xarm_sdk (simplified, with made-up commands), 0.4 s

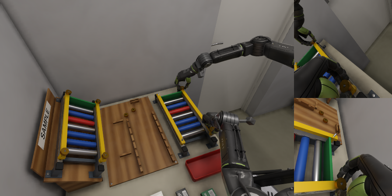R 575 -337 94, 0 -1 -100, 100 8 0, 19, tips 14 30 124, 24 64 125, 6 64 125, -10 40 61, -21 40 55. L 385 -61 92, -1 1 -100, -28 96 1, 19, tips 15 -29 124, 24 -64 125, 6 -62 124, -10 -40 63, -21 -40 57. Base. Camera 504 471 782, 26 -67 -70, -95 -31 -6
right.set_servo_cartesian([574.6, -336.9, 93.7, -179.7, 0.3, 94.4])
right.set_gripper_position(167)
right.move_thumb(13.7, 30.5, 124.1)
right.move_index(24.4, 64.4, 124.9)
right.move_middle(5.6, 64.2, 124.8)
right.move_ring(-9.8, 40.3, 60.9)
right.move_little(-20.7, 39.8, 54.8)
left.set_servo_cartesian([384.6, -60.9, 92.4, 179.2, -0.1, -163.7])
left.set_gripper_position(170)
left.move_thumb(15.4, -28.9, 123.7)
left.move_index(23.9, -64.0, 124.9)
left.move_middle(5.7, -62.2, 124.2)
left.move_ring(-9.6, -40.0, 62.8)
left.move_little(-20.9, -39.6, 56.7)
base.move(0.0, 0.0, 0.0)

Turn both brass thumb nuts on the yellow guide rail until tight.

right.set_servo_cartesian([575.9, -335.8, 94.6, -180.1, 0.1, 61.0])
right.set_gripper_position(38)
right.move_thumb(17.5, 46.1, 119.2)
right.move_index(22.3, 55.6, 123.0)
right.move_middle(5.7, 56.5, 122.0)
right.move_ring(-9.8, 41.3, 57.9)
right.move_little(-20.7, 39.8, 52.8)
left.set_servo_cartesian([385.0, -60.9, 93.3, 180.1, -0.3, -197.6])
left.set_gripper_position(40)
left.move_thumb(15.4, -41.8, 120.0)
left.move_index(23.0, -57.2, 123.0)
left.move_middle(5.9, -57.5, 122.5)
left.move_ring(-9.5, -40.0, 57.8)
left.move_little(-20.6, -40.0, 52.9)
